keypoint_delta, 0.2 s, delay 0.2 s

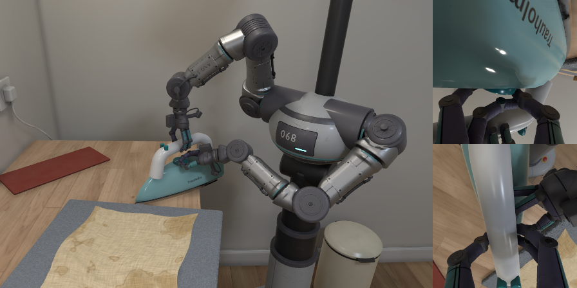R -81 420 871, 0 100 0, 69 0 -72, 22, tips 0 -18 96, 8 14 96, -8 15 96. L -78 461 864, -93 31 22, -18 16 -97, 11, tips 0 13 94, 8 -30 97, -8 10 86. Camera 1386, 2 42 91, 100 -5 0

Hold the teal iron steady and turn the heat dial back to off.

R500498498510501489489501510t500534478i500477488m500476488 L501501503499502492499500501t500501500i500498500m500498501
